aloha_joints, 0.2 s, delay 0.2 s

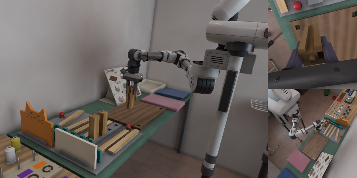R joints 58 102 -81 125 -75 90 -23, 625 39 983, 0 1 -100, 100 0 0, 36. Torso joints 633. Base. Camera 96 1020 1318, 45 -85 -27, -87 -49 10
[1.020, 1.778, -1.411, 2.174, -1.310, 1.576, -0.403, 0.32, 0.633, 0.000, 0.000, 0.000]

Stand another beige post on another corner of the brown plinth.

[1.344, 1.730, -1.376, 2.220, -1.324, 1.626, -0.676, 0.23, 0.633, 0.000, 0.000, 0.000]
